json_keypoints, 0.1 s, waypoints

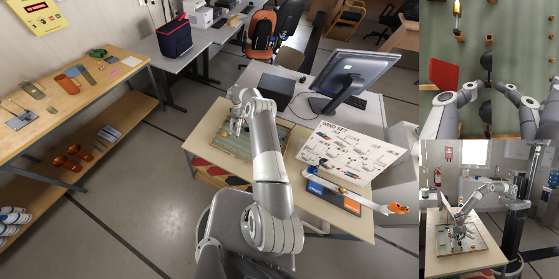R 722 115 63, -14 -32 -94, -96 28 5, 22, tips 0 -24 176, 30 125 157, 0 22 178, -30 123 159. Base. Camera 7 174 925, 52 14 -85, 25 -97 0
{"arm": {"points": [738.8, 153.0, 175.7, 742.2, 109.2, 62.0, 701.7, 120.8, 64.2], "thumb": [0.0, -23.9, 175.6], "index": [30.3, 124.5, 157.1], "middle": [0.0, 21.6, 177.6], "ring": [-30.3, 122.7, 158.8]}, "base": [0.0, 0.0, 0.000]}

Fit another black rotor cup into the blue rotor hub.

{"arm": {"points": [738.7, 153.1, 171.9, 742.8, 109.4, 58.3, 702.2, 120.7, 60.3], "thumb": [0.0, -24.6, 175.5], "index": [30.3, 124.3, 157.4], "middle": [0.0, 21.3, 177.7], "ring": [-30.3, 124.6, 157.2]}, "base": [0.4, 0.0, 0.001]}
